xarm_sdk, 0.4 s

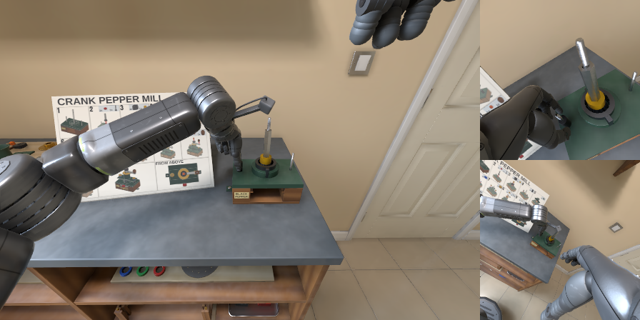R 304 -89 385, -3 0 -100, 100 0 -3, 96, tips 15 -12 123, 21 106 124, 4 106 125, -13 107 122, -28 104 102. L 644 3 100, -1 -18 -98, -100 -1 1, 16, tips 15 -25 124, 15 -69 125, 6 -44 71, -10 -41 63, -22 -39 56. Base. Head 0 17. Camera 216 -1 366, 86 0 -52, 0 -100 0
right.set_servo_cartesian([303.8, -89.1, 385.5, -178.5, 0.0, 90.0])
right.set_gripper_position(850)
right.move_thumb(15.0, -12.0, 123.1)
right.move_index(21.1, 105.6, 124.2)
right.move_middle(4.0, 106.3, 125.3)
right.move_ring(-12.5, 106.7, 121.6)
right.move_little(-28.1, 104.4, 102.2)
left.set_servo_cartesian([644.3, 3.0, 100.2, 179.4, -10.1, -89.4])
left.set_gripper_position(145)
left.move_thumb(15.0, -24.9, 124.4)
left.move_index(15.4, -68.9, 125.1)
left.move_middle(6.4, -43.7, 71.3)
left.move_ring(-10.4, -41.2, 62.5)
left.move_little(-21.8, -39.3, 56.1)
base.move(0.0, 0.0, 0.0)
head.move(-0.1, 17.0)

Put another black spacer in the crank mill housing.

right.set_servo_cartesian([303.9, -89.2, 385.4, -178.5, 0.0, 90.0])
right.move_thumb(14.9, -12.0, 123.1)
left.set_servo_cartesian([644.4, 18.8, 116.9, 179.4, -10.1, -89.4])
left.set_gripper_position(142)
left.move_thumb(15.1, -24.3, 124.4)
left.move_index(15.3, -68.7, 125.0)
left.move_middle(6.4, -43.6, 73.8)
left.move_ring(-10.4, -41.1, 65.3)
left.move_little(-20.8, -38.8, 58.9)
head.move(0.0, 17.2)
